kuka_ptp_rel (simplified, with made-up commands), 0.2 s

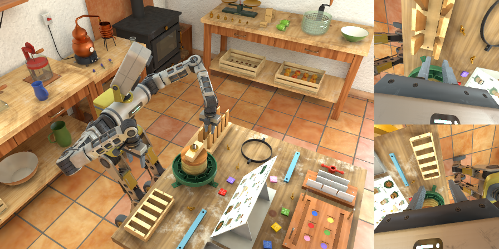R joints 126 66 -93 113 -63 112 141, 340 -292 352, 0 0 -100, -100 0 0, 58. L joints 120 42 -125 100 110 -73 139, 455 210 185, 0 0 -100, 100 -1 0, 28. Torso joints 409. Base. Camera 1005 -924 1358, -39 63 -67, 86 50 -3

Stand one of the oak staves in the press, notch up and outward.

L: PTP_REL {A1 -1.72, A2 -0.13, A3 -0.50, A4 0.21, A5 -1.42, A6 1.70, A7 0.54}
